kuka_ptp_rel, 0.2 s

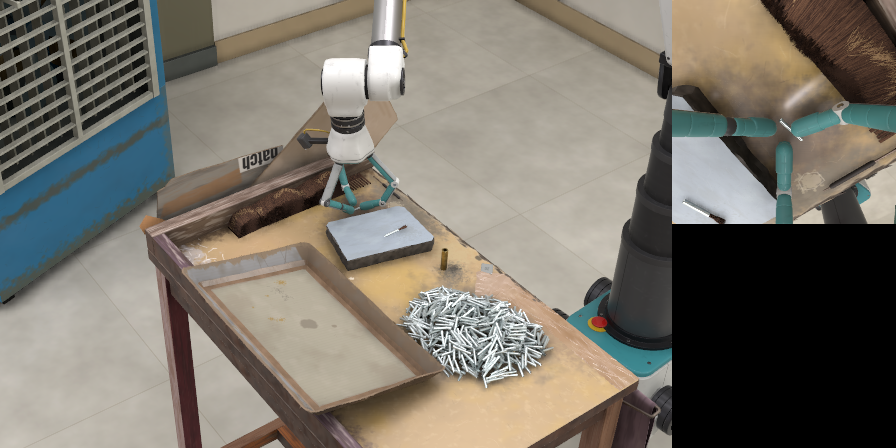R joints 89 48 -115 92 93 -64 -148, 583 -295 -13, -6 7 -100, -98 -20 5, 15, tips 0 -14 167, 12 7 167, -12 7 167. Torso joints 380. Camera 1634 911 1225, -50 -61 -62, -77 64 1

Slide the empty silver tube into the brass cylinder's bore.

PTP_REL {A1 -0.49, A2 -0.26, A3 0.01, A4 -0.34, A5 -0.22, A6 0.34, A7 0.03}
GRIP(14.8)
